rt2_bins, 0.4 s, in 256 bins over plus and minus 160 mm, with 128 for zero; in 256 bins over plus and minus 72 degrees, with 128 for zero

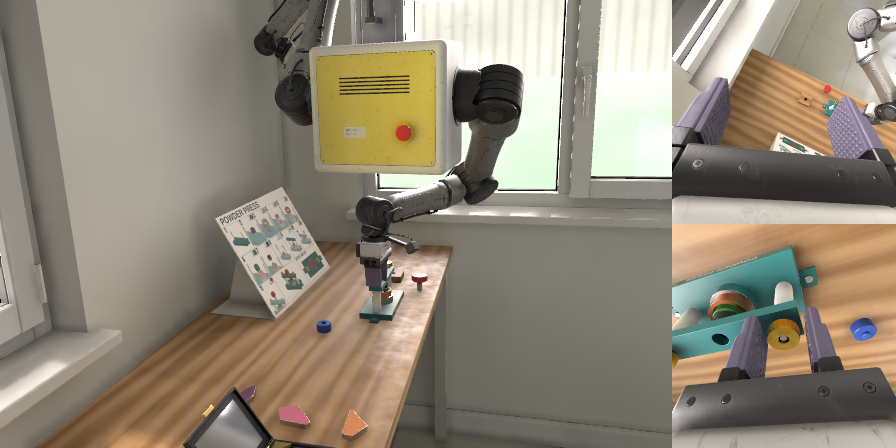R 49 55 104, 0 0 -100, -100 -2 0, 38. L 419 360 615, 33 -75 -57, -91 -40 0, 94. Base. Camera -1312 -434 620, 89 39 -25, 39 -92 -4

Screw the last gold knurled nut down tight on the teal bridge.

0 128 128 128 128 128 128 206 128 128 128 128 128 128 0 128 128 128
